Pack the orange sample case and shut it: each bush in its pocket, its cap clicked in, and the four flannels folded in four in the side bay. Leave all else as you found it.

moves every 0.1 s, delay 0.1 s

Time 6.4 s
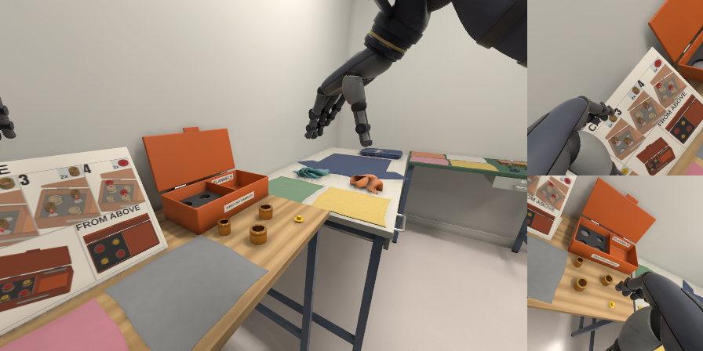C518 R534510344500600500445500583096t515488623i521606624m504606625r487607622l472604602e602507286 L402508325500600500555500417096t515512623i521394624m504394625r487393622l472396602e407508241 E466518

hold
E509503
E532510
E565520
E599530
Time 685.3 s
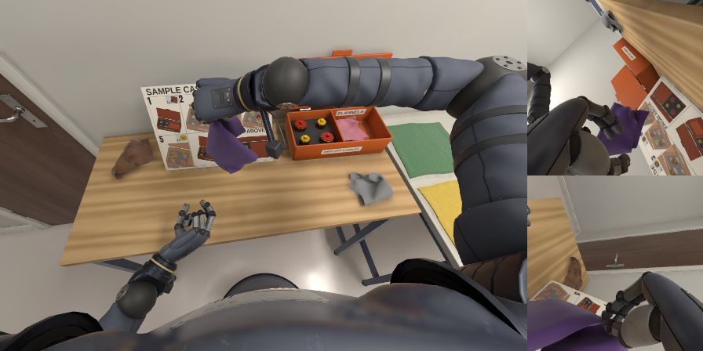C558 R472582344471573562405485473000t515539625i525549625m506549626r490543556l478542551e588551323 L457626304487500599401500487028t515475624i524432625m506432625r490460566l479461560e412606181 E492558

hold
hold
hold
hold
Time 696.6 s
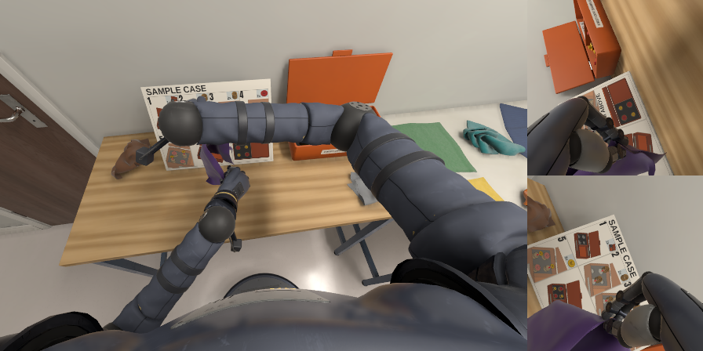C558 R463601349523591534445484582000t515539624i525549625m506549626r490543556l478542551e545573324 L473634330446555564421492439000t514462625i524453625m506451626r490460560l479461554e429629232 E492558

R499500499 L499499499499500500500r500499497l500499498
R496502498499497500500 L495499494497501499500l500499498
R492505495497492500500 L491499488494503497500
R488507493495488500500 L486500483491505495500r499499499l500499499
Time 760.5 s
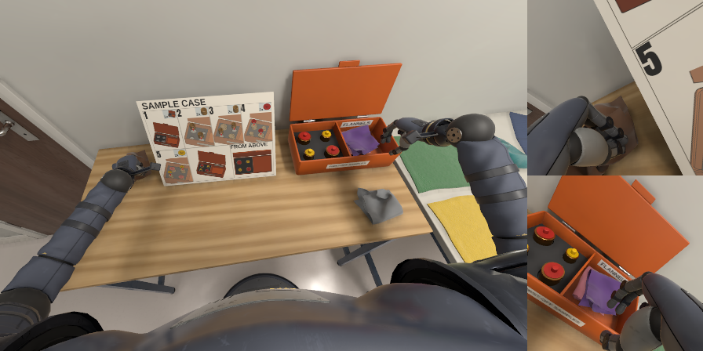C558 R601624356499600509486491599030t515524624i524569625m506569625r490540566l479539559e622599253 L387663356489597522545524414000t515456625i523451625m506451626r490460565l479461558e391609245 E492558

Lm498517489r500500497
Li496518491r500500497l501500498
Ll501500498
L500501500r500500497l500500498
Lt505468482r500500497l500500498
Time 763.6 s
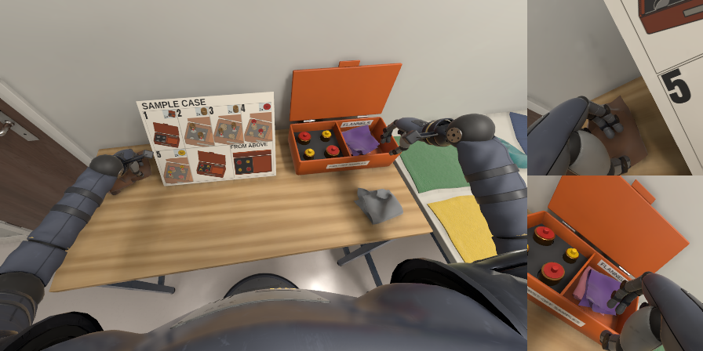C558 R601624356499600509486491599030t515524624i524569625m506569625r490540566l479539559e622599253 L385660358497600507545508411033t515478625i524429626m506429625r490459563l478461558e388603253 E492558

L495500504494501497500r500500502
L498504503
L499506501r500501501
L500508500r500501501
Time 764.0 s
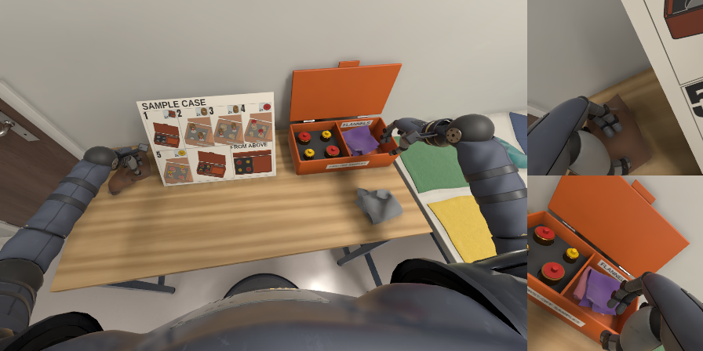C558 R601625356499600509486491599030t515524624i524569625m506569625r490540566l479539559e622599253 L384661359500600501544500410034t515478625i523429626m506429625r490459565l479461560e388602256 E492558

L500509500
L500509500
L500506500
L500504500
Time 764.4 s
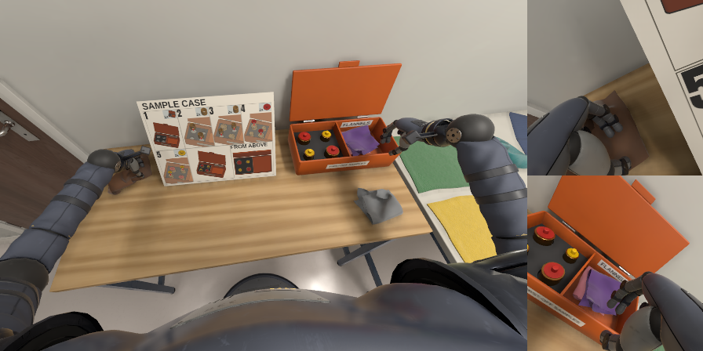C558 R601625356499600509486491599030t515524624i524569625m506569625r490540566l479539559e622599253 L384664359500600501544501410034t515478625i523429625m506429625r490460566l479461560e389603257 E492558

L500503499499500500500
hold
L500503500i501500500m500499501
Lt500495500i501504500m500503501
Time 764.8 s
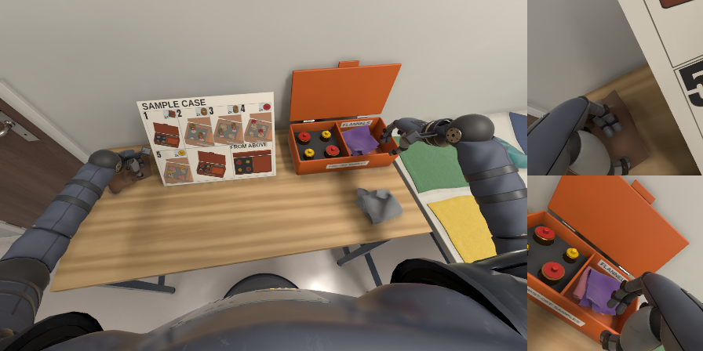C558 R601625356499600509486491599030t515524624i524569625m506569625r490540566l479539559e622599253 L384664359500600501544501410034t515478625i523429625m506429625r490460566l479461560e389603257 E492558

Lt500494500i500505500m500504501
Lt500494500i500505500m500505500
Lt500495500i500505500m500505500
Lt500495500i500505500m500505500
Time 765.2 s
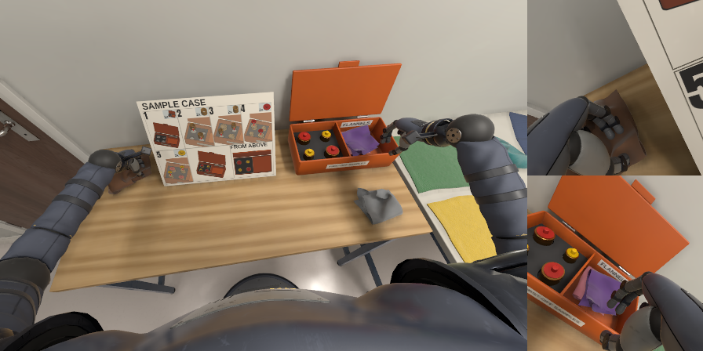C558 R601625356499600509486491599030t515524624i524569625m506569625r490540566l479539559e622599253 L384664359500600501544501410024t515473625i524434625m506433625r490460566l479461560e389603257 E492558

Lt500495500i500505500m500505500
Lt500494500i500506500m500505500
Lt500494500i500506500m500505500
Lt500494500i500506500m500505500
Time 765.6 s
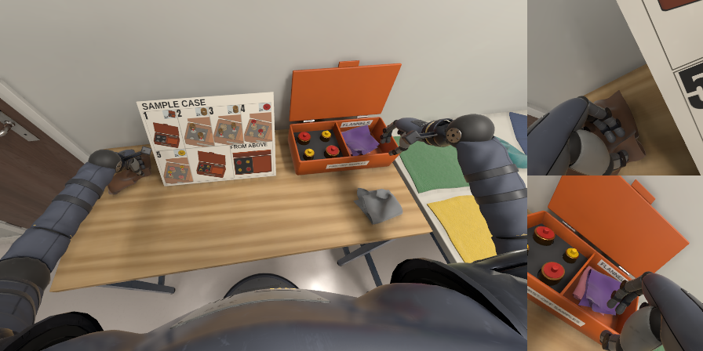C558 R601625356499600509486491599030t515524624i524569625m506569625r490540566l479539559e621599253 L384664359500600501544501410013t515468625i524440626m506439625r490460566l479461560e389603258 E492558

Lt500493500i500506500m500505500
Lt500493499i500507499m500506499
Lt500492499i500507499m500506499
Li499507499m500506499
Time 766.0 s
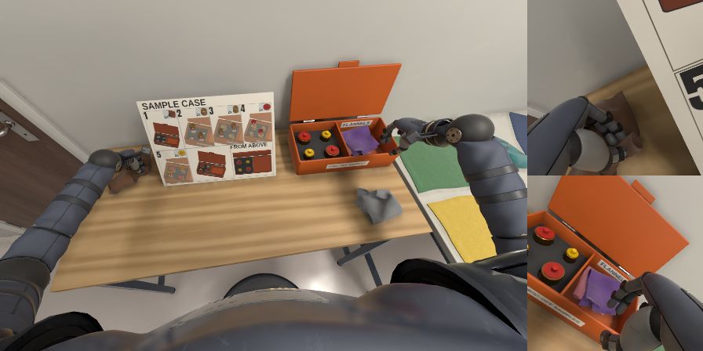C558 R601625356499600509486491599030t515524624i524569625m506569625r490540566l479539559e621599253 L384664360500600501544501410005t515463626i525445626m506442626r490460566l479461560e389603258 E492558

Lt500496499i499507499m500501499
Lt501494499i499505499m500503499
Lt502478492i497510496m499511495r500500499l500500499
Lt505463482i495516492m498518491r500500497l500500497
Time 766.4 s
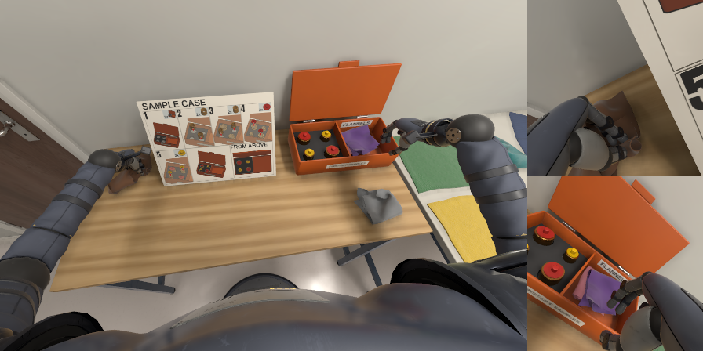C558 R601625356499600509486491599030t515524624i524569625m506569625r490540566l479539559e621599253 L384664360500600501544501410003t514464626i525449626m507442626r490460566l479461560e389603258 E492558

Lt507453473i493521489m498523487
Li494522488r500500497
Lt509457474i497524488r500500497l501499498
Li494523488l501499498
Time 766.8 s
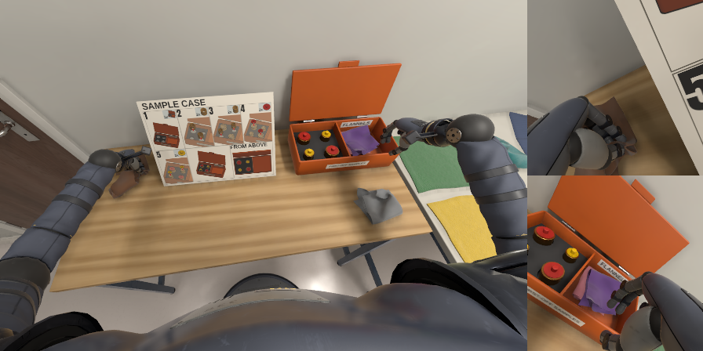C558 R601625356499600509486491599030t515524624i524569625m506569625r490540566l479539559e621599253 L384664360500600501544501410000t514459625i524448626m505446625r490460562l479461557e389603257 E492558

Lr500500497l501499498
Lr500500497l500500498
L500503499l500500498
L499497498500500500500r500499497l500500498
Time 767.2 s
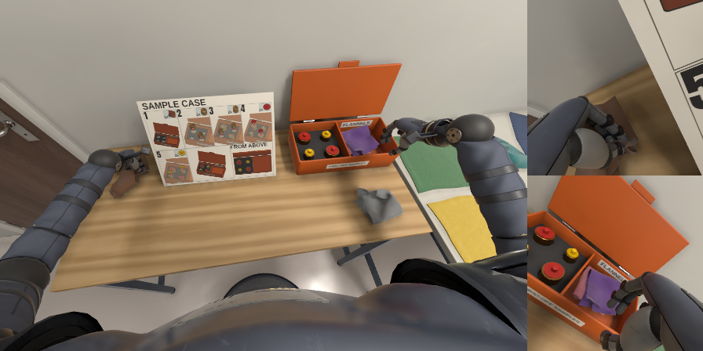C558 R601625356499600509486491599030t515524624i524569625m506569625r490540566l479539559e621599253 L384664359500600501544501410000t515458625i525447626m506446625r490460559l479460554e389603257 E492558

L499489497501501500500l500499498
L497478497502501501500
L497471496502502501500r499499499l500499499
L496468495502502501500l500499499
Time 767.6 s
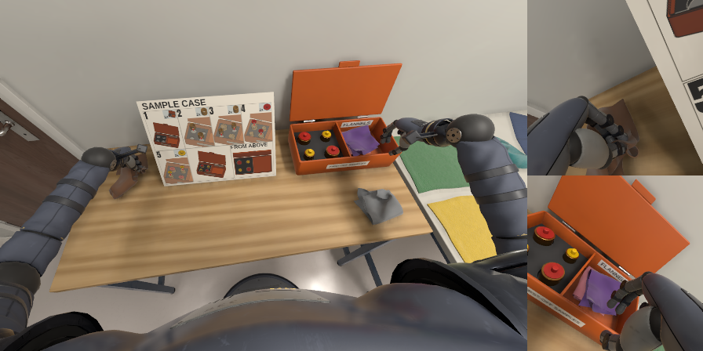C558 R601625356499600509486491599030t515524624i524569625m506569625r490540566l479539559e622599253 L383656358499600503542503409000t515458624i525447626m506446625r490459557l478459552e386601254 E492558

L497467495503502501500r499499499
L497467495503502501500r500498499
L496467495502502501500
L496467494502502501500r500499500
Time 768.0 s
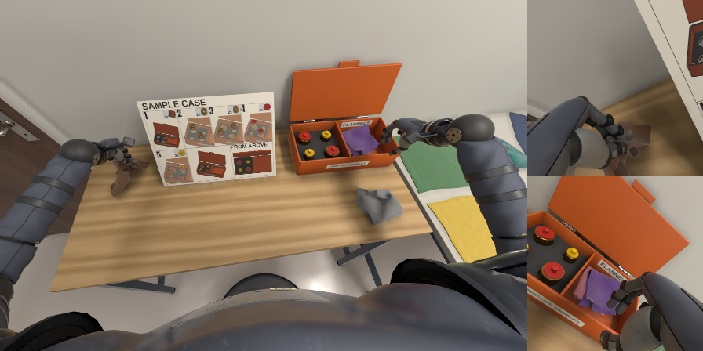C558 R601625356499600509486491599030t515524624i524569625m506569625r490540566l479539559e622599253 L381642356497600507539508408000t515458624i525448626m506446625r490457556l478458551e381596250 E492558

L497467494503503501500e486483491
L499467493503503501500
L499467492503503501500
L499468491503503501500
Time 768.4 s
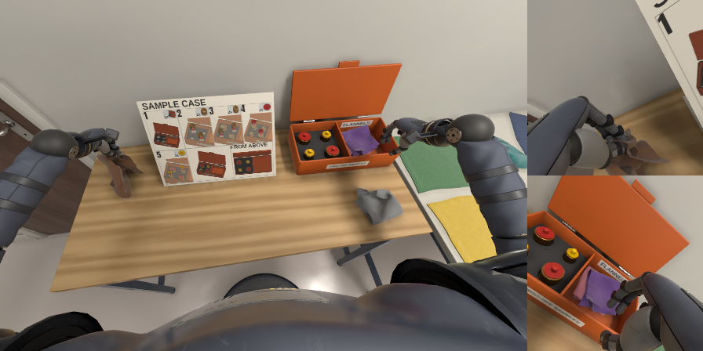C558 R601625356499600509486491599030t515524624i524569625m506569625r490540566l479539559e622599253 L381628353496599512536513407000t515458624i525448626m506446625r490457556l478458551e375589246 E492558

L499468490502503501500
L500468490502503501500
L500468490503503500500
L500468489503503500500
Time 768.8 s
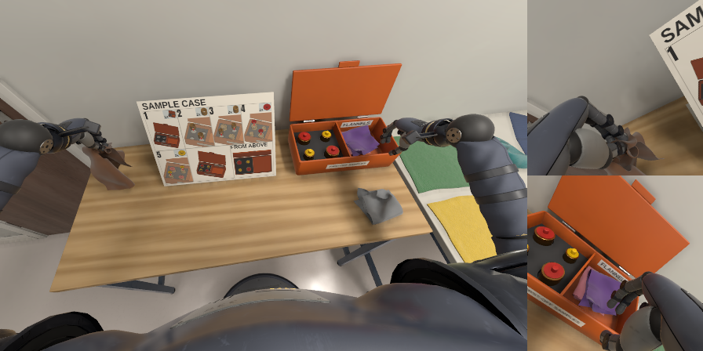C558 R601625356499600509486491599030t515524624i524569625m506569625r490540566l479539559e622599253 L380614349495599516531517407000t515458624i525448626m506446625r490457556l478458551e371582241 E492558

L501468489502503501500
L503468489502503501500
L505469488503504501500
L508471487502504500500
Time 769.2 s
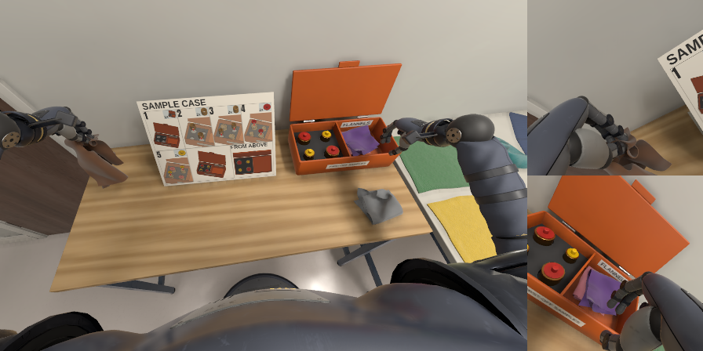C558 R601625356499600509486491599030t515524624i524569625m506569625r490540566l479539559e622599253 L382601344494598520526521406000t515458624i525448626m506446625r490457556l478458551e367574236 E492558

L510471486502505500500
L512472485502505500500
L514474485502505500500
L515475486502505500500
